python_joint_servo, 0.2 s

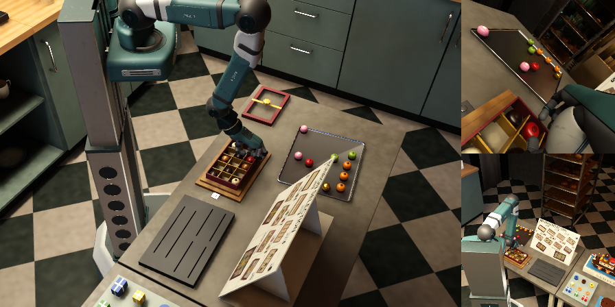R joints 24 75 127 -59 0, 390 -127 45, 0 0 -100, 92 -40 0, 18, tips 17 24 107, 17 70 108, 6 44 67. Torso joints 860. Base. Camera 228 -1265 1231, 6 70 -71, 100 -6 2
arm.servo_j([0.411, 1.308, 2.217, -1.031, 0.000])
arm.gripper.move(0.018)
arm.move_thumb(0.017, 0.024, 0.107)
arm.move_index(0.017, 0.070, 0.108)
arm.move_middle(0.006, 0.044, 0.067)
torso.move(0.860)
base.move(0.000, 0.000, 0.000)

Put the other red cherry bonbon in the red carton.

arm.gripper.move(0.019)
arm.move_thumb(0.017, 0.023, 0.106)
arm.move_index(0.016, 0.071, 0.108)
arm.move_middle(0.006, 0.044, 0.072)
